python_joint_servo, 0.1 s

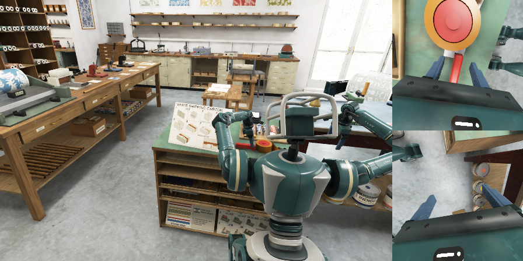R joints 151 71 -117 114 -69 102 -48, 373 -338 216, 21 0 -98, 98 -1 21, 110. L joints 111 13 -122 59 -43 71 -63, 579 59 59, -4 -28 -96, -99 11 0, 60. Torso joints 251. Base. Camera -762 318 786, 90 8 -44, 10 -100 1
right.servo_j([2.628, 1.241, -2.043, 1.985, -1.203, 1.772, -0.845])
right.gripper.move(0.110)
left.servo_j([1.937, 0.229, -2.134, 1.034, -0.749, 1.242, -1.106])
left.gripper.move(0.060)
torso.move(0.251)
base.move(0.000, 0.000, 0.000)

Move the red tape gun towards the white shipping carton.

left.servo_j([1.883, 0.258, -2.120, 1.058, -0.752, 1.179, -1.127])
